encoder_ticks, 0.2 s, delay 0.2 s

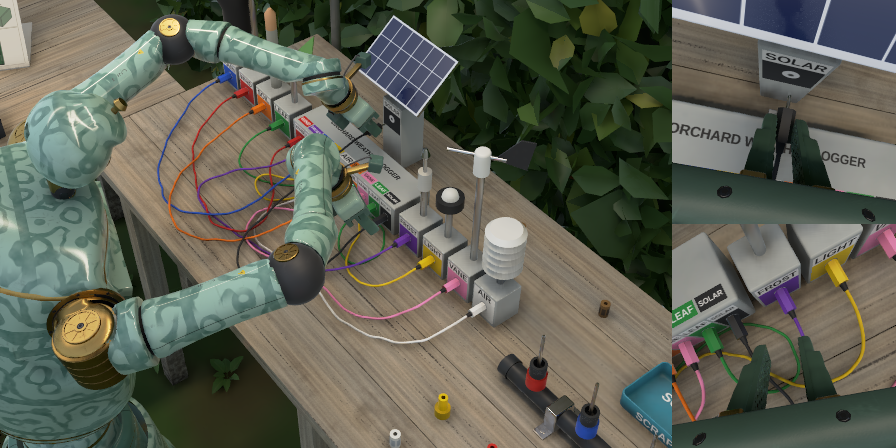R joints 116 10 -101 83 -132 90 -130, 630 -9 943, 47 -1 -88, -1 -100 1, 27. L joints 124 26 -116 73 -118 74 -135, 727 214 967, 52 13 -84, 26 -97 1, 15. Torso joints 218. Base. Camera 150 -1261 2279, 22 67 -71, 94 -35 -3
3363,2164,904,2992,551,3076,568,27,3456,2339,725,2875,708,2895,511,15,218,0,0,2048

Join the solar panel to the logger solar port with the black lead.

3364,2163,904,2992,553,3077,566,27,3451,2335,726,2863,709,2889,507,0,218,0,0,2048
